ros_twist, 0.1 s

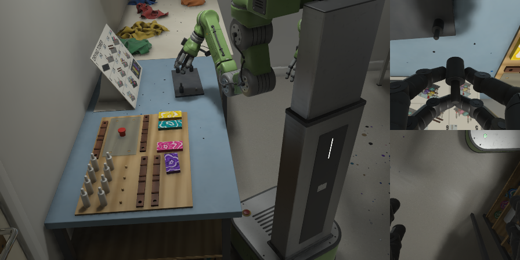R 338 -311 22, 0 0 -100, 0 100 0, 126, tips 18 -74 147, 18 74 147, -18 74 147, -18 -74 147. L 489 288 157, 24 48 -85, -89 46 0, 16, tips 18 16 146, 18 -16 146, -18 -6 143, -18 6 143. Base. Camera -884 898 887, 73 -36 -58, -47 -88 -5

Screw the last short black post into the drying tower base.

right_twist: {linear: {x: 0.000, y: 0.000, z: 0.000}, angular: {x: 0.00, y: 0.00, z: 0.00}}
right_gripper: {position: 0.126}
right_thumb: {thumb_x: 0.000, thumb_y: 0.000, thumb_z: 0.000}
right_index: {index_x: 0.000, index_y: 0.000, index_z: 0.000}
right_middle: {middle_x: 0.000, middle_y: 0.000, middle_z: 0.000}
right_ring: {ring_x: 0.000, ring_y: 0.000, ring_z: 0.000}
left_twist: {linear: {x: 0.035, y: -0.165, z: -0.178}, angular: {x: -0.02, y: 0.03, z: -0.28}}
left_gripper: {position: 0.001}
left_thumb: {thumb_x: 0.000, thumb_y: 0.000, thumb_z: 0.000}
left_index: {index_x: 0.000, index_y: 0.000, index_z: 0.000}
left_middle: {middle_x: 0.000, middle_y: 0.000, middle_z: 0.000}
left_ring: {ring_x: 0.000, ring_y: 0.000, ring_z: 0.000}
cmd_vel: {linear: {x: 0.000, y: 0.000}, angular: {z: 0.00}}
